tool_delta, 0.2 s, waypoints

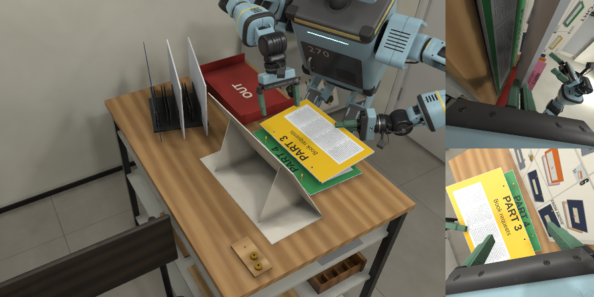R 190 839 1148, 17 93 -32, -94 5 -35, 110. L 407 945 1178, -99 15 8, -16 -99 -6, 5. Base. Camera 1020, 0 66 75, 100 0 0

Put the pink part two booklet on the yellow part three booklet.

R487510485499502497460 L506501506498499500495 B500500500
